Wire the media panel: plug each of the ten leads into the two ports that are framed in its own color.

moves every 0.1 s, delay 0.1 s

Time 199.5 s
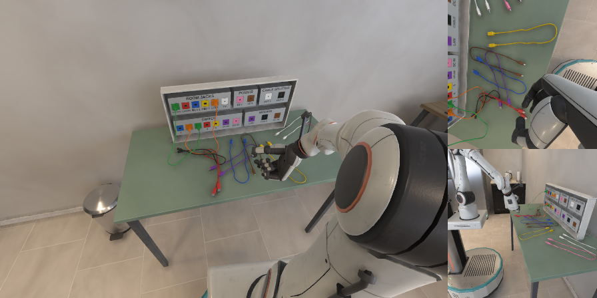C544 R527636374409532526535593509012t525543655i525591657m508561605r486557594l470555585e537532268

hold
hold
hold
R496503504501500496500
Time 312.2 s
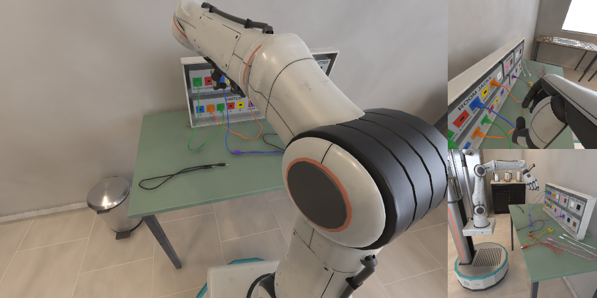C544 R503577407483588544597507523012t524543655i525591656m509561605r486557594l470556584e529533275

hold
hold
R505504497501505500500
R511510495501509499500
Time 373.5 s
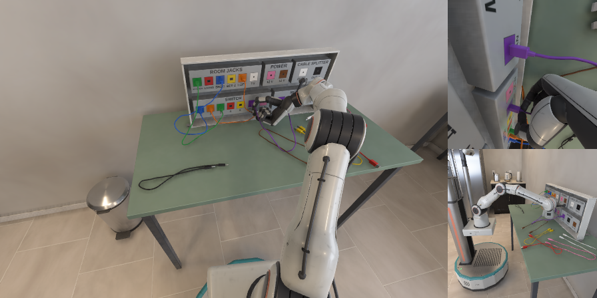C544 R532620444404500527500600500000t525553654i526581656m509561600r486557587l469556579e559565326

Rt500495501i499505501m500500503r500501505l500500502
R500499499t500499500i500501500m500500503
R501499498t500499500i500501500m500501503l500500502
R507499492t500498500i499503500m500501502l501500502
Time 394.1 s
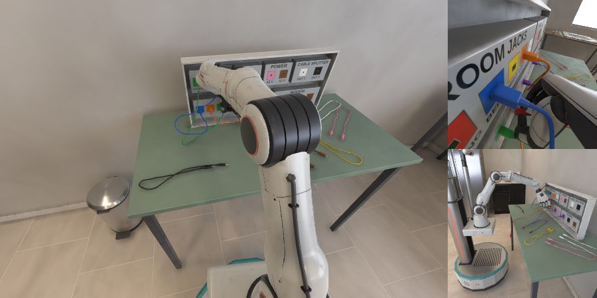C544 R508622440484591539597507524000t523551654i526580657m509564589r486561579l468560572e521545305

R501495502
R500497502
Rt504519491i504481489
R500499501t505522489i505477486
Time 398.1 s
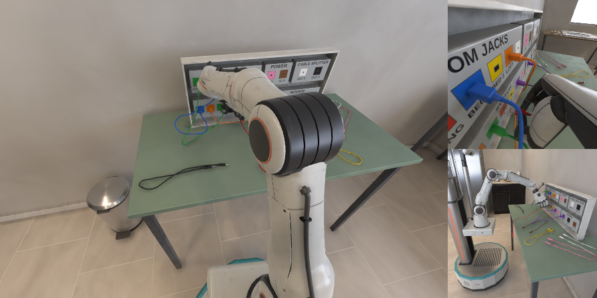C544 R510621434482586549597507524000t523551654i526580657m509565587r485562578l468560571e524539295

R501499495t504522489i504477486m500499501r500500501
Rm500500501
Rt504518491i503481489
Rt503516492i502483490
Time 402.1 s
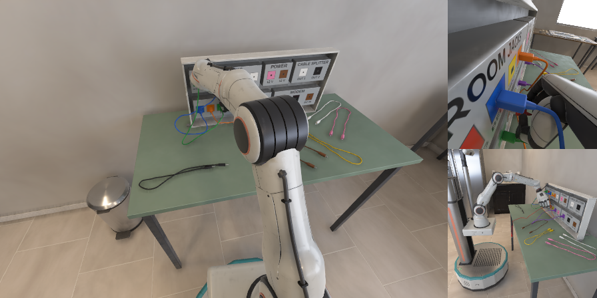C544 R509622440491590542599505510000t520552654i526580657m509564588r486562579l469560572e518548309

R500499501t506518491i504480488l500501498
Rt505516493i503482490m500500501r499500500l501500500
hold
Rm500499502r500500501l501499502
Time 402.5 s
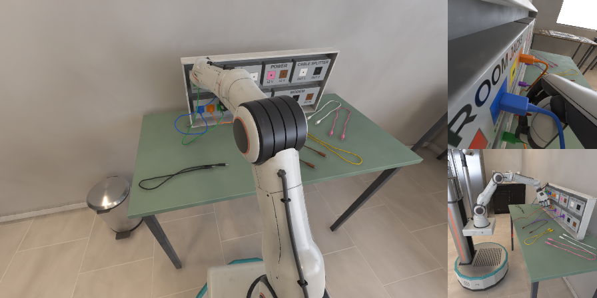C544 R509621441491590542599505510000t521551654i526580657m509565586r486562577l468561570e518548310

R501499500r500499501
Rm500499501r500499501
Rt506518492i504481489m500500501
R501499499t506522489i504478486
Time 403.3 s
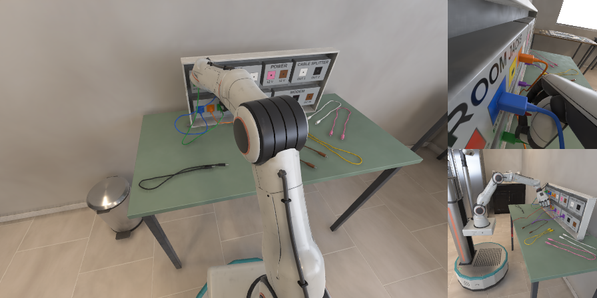C544 R509622441491590542599505510000t521551654i526580657m509564588r486561579l468560571e518548310

R500501502l501500500
R500501502t506520490i504479487m500499501r500500501l501500501
Rt506523488i502476485
Rt507526486i503473482m500500501
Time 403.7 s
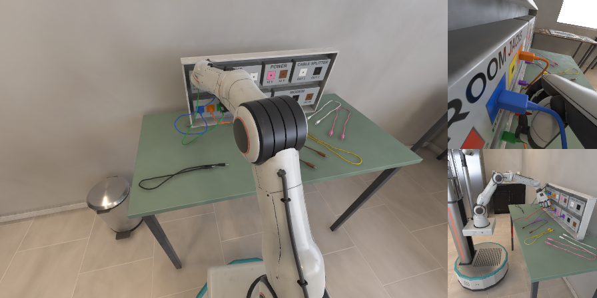C544 R509623441490590542599506510000t521551654i528580658m509564588r486562579l468560571e518548310

Rt508529483i505470479
Rt509532481i507468477
R500501500t509534480i507467476
R500501498
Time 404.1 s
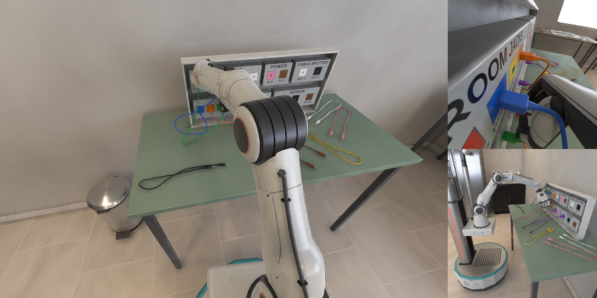C544 R509623441490590542599506511000t520552654i526580657m509564589r486562579l468560572e518548310

R500500497t509533480
R497496496
R494494497
R495494500
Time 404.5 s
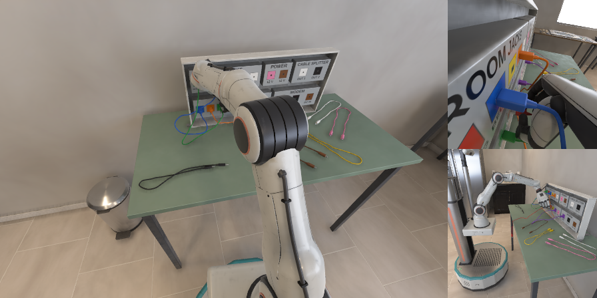C544 R508622440490590542599506510000t521552654i526581658m509564589r486562579l468560572e517548309

R499498502t508531482i506468478
Rt508527485i506472481m500501498r499501498l500501499
Rt507523488i505475484m500501497r499501497l500501498
Rt506521489i504477486
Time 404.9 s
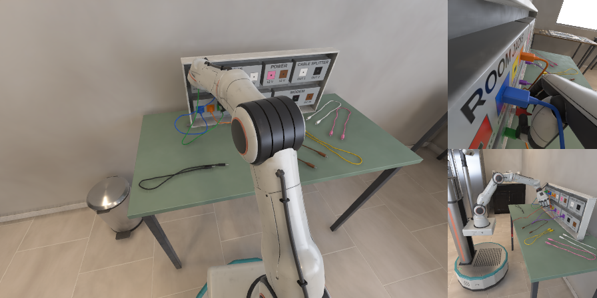C544 R507621441491590542599505510000t521552654i526581658m509565587r485562578l468560571e517549310

Rt507522489m500499500r500500499l501500500
R501499500t506520491i504479488r500500501l501499501
R501499500t506521489i504477486m500499502l501499502
R502499497502498501500t507524487i505474483m500500502r500499501
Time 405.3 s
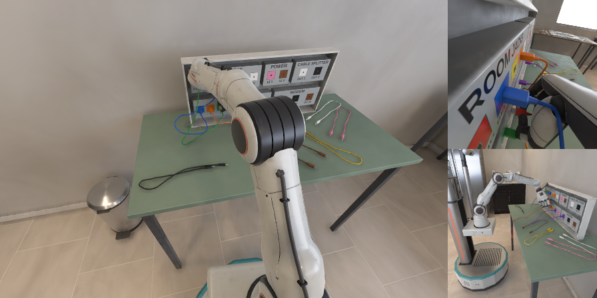C544 R507622441491590542599505510000t521552654i527581658m509564587r485562578l468560570e517548310

R503499492503497501500t507528485i505471481
R505499489503496501500t508531482i507469478r500500501
R504499489504496501500t509534479i508466475
R504499489504496501500
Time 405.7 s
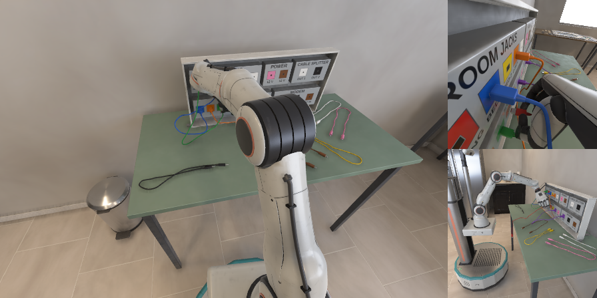C544 R508622438488588546599506515000t521552654i526580658m509564588r486562579l468560572e520544303

R503499489503496501500
R504500490503496502500
R503500490503496502500
R502499493t508530482i507469478r500500499
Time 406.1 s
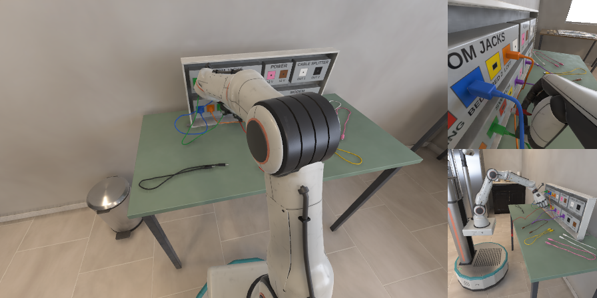C544 R509622434483585549597507522000t521552654i526581658m509564588r486562579l468560572e523540296

R501499497501499500500t507527485i506471481
hold
Rt507524487i505475484m500501498r500501498l501501499
Rt506520490i504479487l500501498
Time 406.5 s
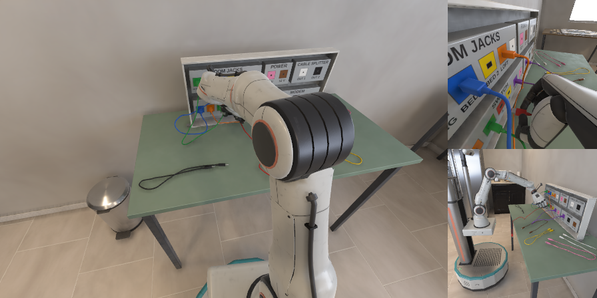C544 R509622433482584550597507524000t521552654i526580658m509564588r486562579l468560572e524539295

R502502492t505516493i503482490l501500499
R504507482m500499501r499500500l501499501
R506512477
R508517476500501498500
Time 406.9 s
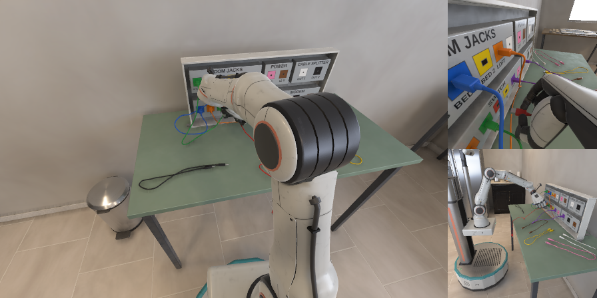C544 R510624428482584551597507523000t521551654i526580658m509565587r486562578l468560571e525537290

R509523478500502497500t506520490i505479487m500500501r500499501
R509526482501503496500t506523488i505476485l501500501
R509527487501503496500t507527485i506473482
R507527490500502497500t507530483i507470480
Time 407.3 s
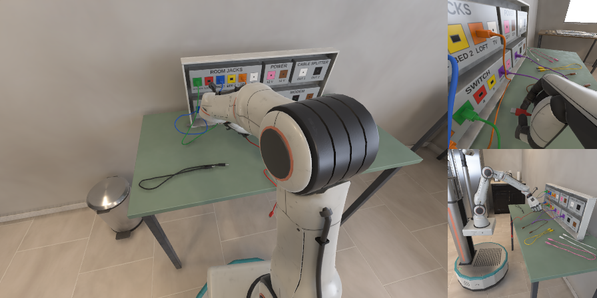C544 R514635420487584552598502521000t521551654i526580658m509564588r485561579l468560572e525537289

R504524494500501498500t507529483
R502519497t507526486i506474483m500501498r500501498l500501499
R501511499t506522488i505477485m500499500r500500499l501500500
Rt505510495i502490493m500498507r500498506l502497503
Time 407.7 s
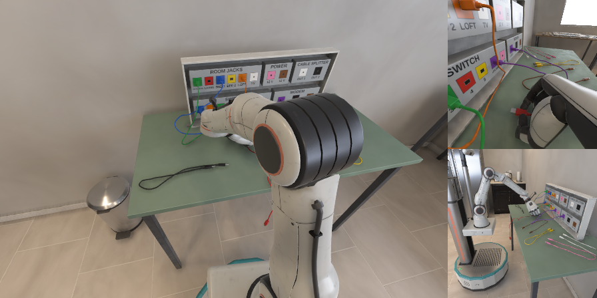C544 R516644418490585552598500519000t521552654i526580658m509565587r486562578l468560571e523538292

Rt504497500i500504498m500499511r500496512l502496509
Rt503493500i499509499m500499514r500496513
Rt502492501i499509500l500499505
Rm499499507r500499504l500500502
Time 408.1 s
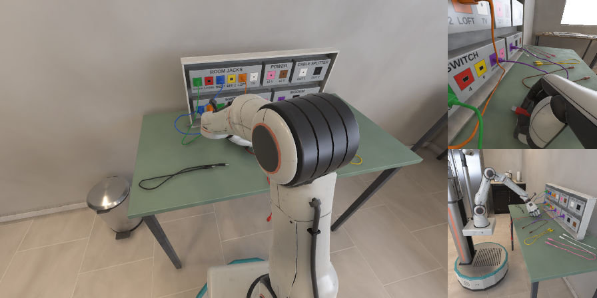C544 R516645418490585552598500519006t524547654i525587656m509562601r486557591l470556580e523538292

Rt500498500i500501500r500500502l500500502
Rt500501500l501500502
Rm500500501l501500503
hold
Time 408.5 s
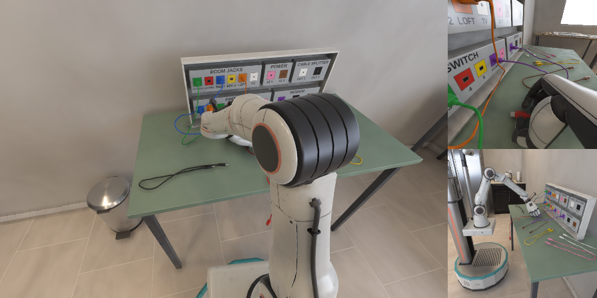C544 R516645418490585552598500519011t525544654i525590657m508562605r486557594l470556582e523538292

Rl500500502
hold
hold
hold
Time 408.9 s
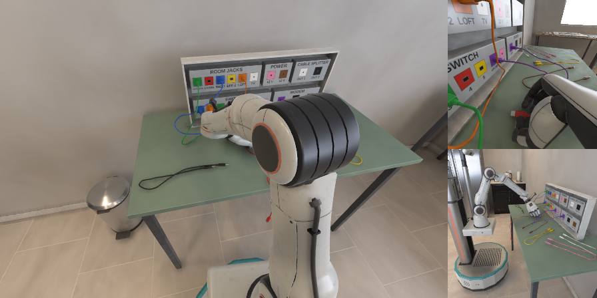C544 R516645418490585552598500519010t525544655i525590657m509561605r486557594l470556584e523538292

hold
hold
hold
hold
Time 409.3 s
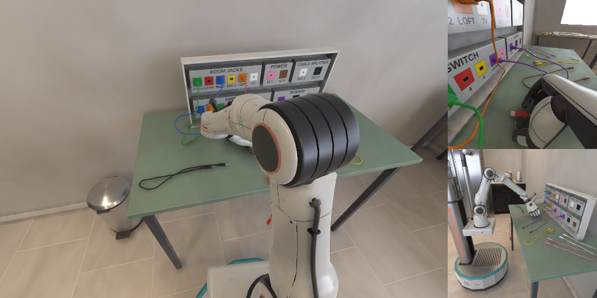C544 R516645418490585552598500519010t525544655i525590657m509561605r486557594l469556584e523538292

hold
hold
hold
hold
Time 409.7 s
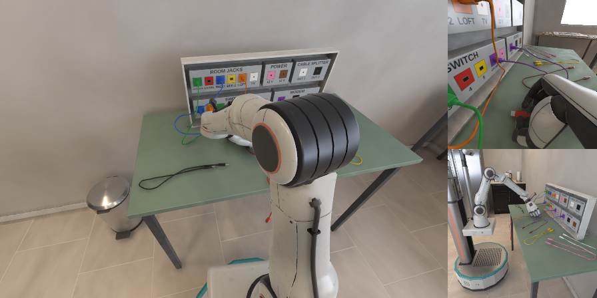C544 R516645418490585552598500519010t525544655i525590657m509561605r486557594l469556584e523538292

R501501499
R502502499
R503501499
R504500499
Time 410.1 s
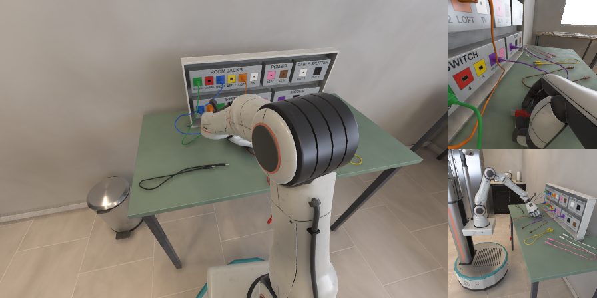C544 R516646418490585552598500519010t525544655i525590657m509561605r486557594l469556584e523538292

R505500499
R504500499t499500500
R503500500
hold
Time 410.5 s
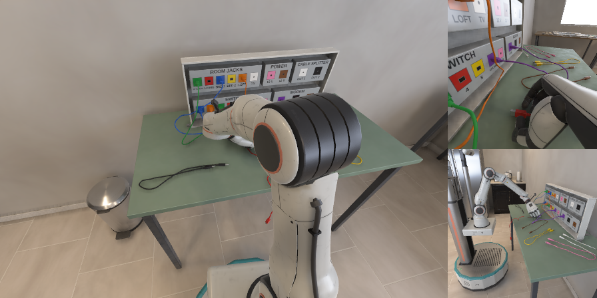C544 R517646418490585552598500519010t525544655i525590656m509561605r486557594l469556584e524538292

Rt499500500
hold
hold
hold
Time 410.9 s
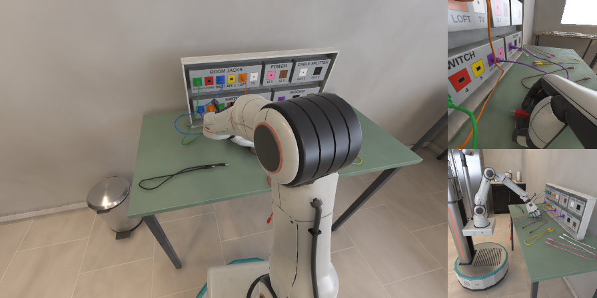C544 R517646418490585552598500519010t525544654i525590656m509561605r486557594l469556584e524538292

hold
hold
hold
hold
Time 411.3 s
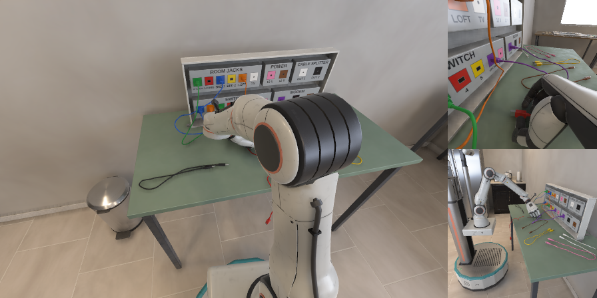C544 R517646418490585552598500519010t525544654i525590656m509561605r486557594l469556584e524538292

hold
hold
hold
hold
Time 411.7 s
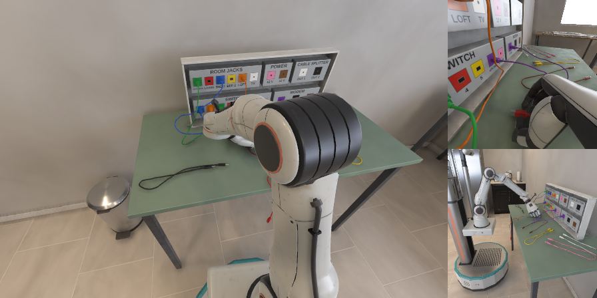C544 R517646418490585552598500519010t525544654i525590656m509561605r486557594l469556584e524538292

hold
Rt499501500
Rt498501500
hold
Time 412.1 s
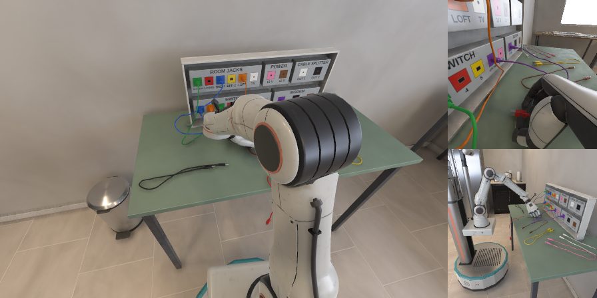C544 R517646418490585552598500519010t525544654i525590656m509561605r486557594l469556584e524538292

hold
Rt499500501
hold
hold
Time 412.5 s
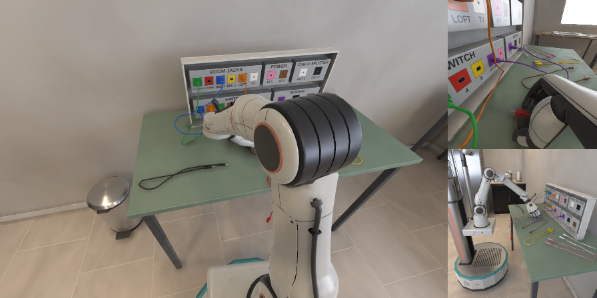C544 R517646418490585552598500519010t524544654i525590656m509561605r486557594l469556584e524538292

hold
hold
hold
Rt499500500
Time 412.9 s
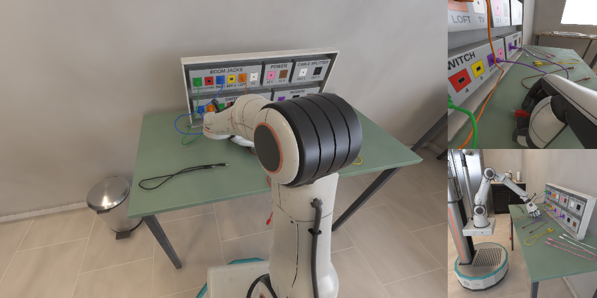C544 R517645418490585552598500519010t524545655i525590656m509561605r486557594l469556584e524538292

hold
hold
hold
hold
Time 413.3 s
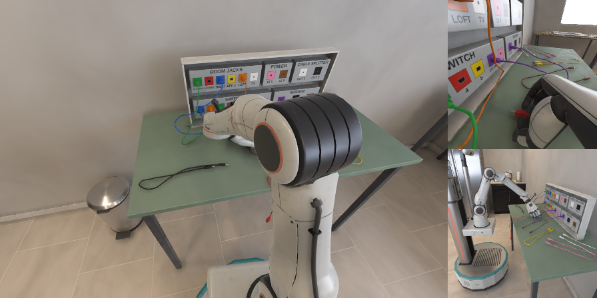C544 R517645418490585552598500519010t524545655i525590656m509561605r486557594l469556584e524538292

hold
hold
hold
R500500499499496500500
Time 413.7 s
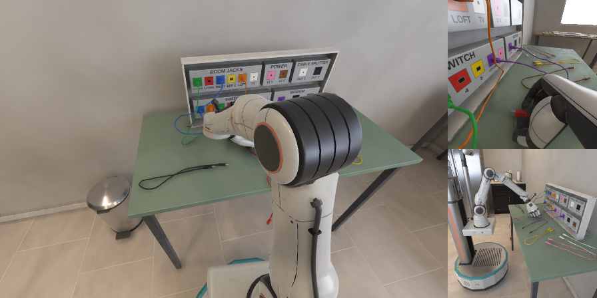C544 R517645418490585552598500519010t524545655i525590656m509561605r486557594l469556584e524538292

R500499499498492499500
R500498499497491499500t500499500
R499498500498492499500
R499499500499495500500
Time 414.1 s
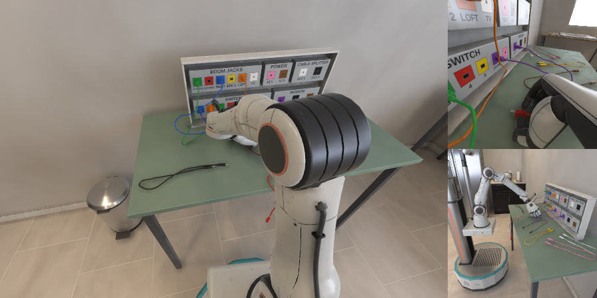C544 R517645418485587548596500530010t524545655i525590656m509561605r486557594l469556584e525537290

hold
hold
Rt500503500i500497500
Rt500505500i500495500
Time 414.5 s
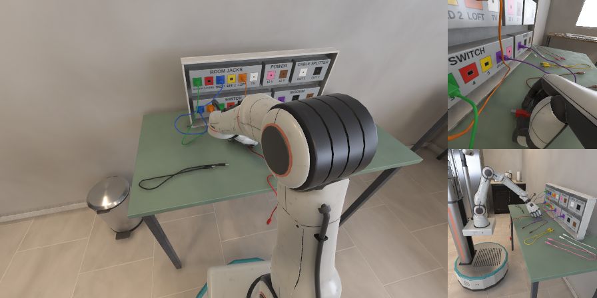C544 R516645418484587547595500532010t524544655i525590656m509561605r486557594l469556584e526537290

hold
Rt500503500i500495500
Rt500502500i500495500
Rt500502500i501495500
